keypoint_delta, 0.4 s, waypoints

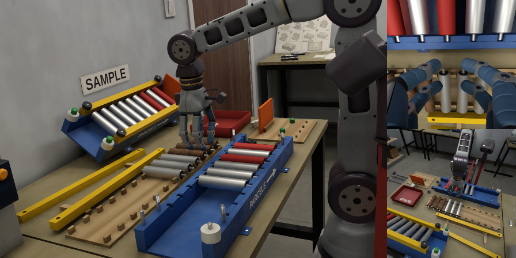R -17 343 968, 4 100 4, -46 5 -89, 28, tips 19 -22 147, 18 22 147, -18 22 147, -18 -22 147. Camera 434, -3 30 95, 99 10 0

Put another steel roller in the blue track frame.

R382529451522481544527501555t500501500i500499500m500499500r500500500
